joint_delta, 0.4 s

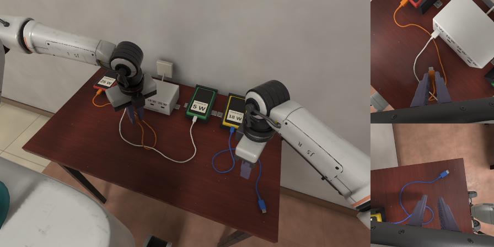R joints 124 62 -119 114 -80 94 -27, 397 -343 92, -4 -16 -99, -96 26 -1, 30. L joints 109 13 -104 93 -78 87 -48, 452 43 81, 9 14 -99, 82 -58 0, 16. Torso joints 240. Base. Camera 111 -233 605, 58 17 -80, 34 -94 4

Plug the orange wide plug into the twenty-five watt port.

R520593487509493547645500 L475466510434461468216484 T501 B500500500
